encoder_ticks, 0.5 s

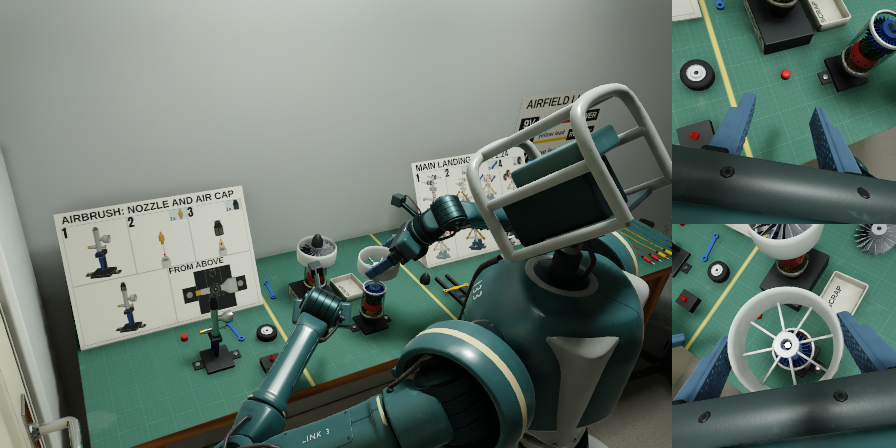R joints 63 50 -59 134 -128 84 51, 443 -126 188, 59 26 -76, 40 -92 0, 95. L joints 50 45 -59 127 -129 64 23, 441 54 125, 46 -54 -71, -76 -65 0, 52. Torso joints 384. Base. Camera -145 720 885, 56 -65 -51, -73 -68 7
2765,2615,1380,3575,592,3005,2631,95,2613,2555,1378,3487,581,2779,2307,52,384,0,0,2048

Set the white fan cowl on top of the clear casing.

2699,2624,1344,3567,507,2951,2632,89,2613,2555,1378,3487,581,2778,2307,52,384,0,0,2048
